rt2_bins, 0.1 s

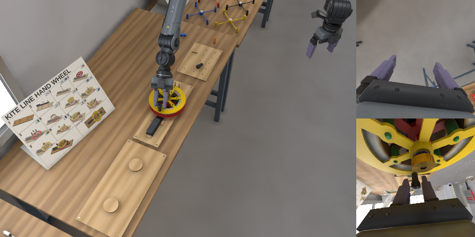R 337 -699 901, 61 -36 -71, 49 87 -1, 31. L 463 -18 1118, 0 0 -100, 0 100 0, 94. Base. Camera 1260 -938 2097, -55 20 -81, 34 94 0

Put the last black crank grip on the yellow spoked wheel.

0 128 127 142 128 128 128 170 128 128 128 128 128 128 0 128 128 128
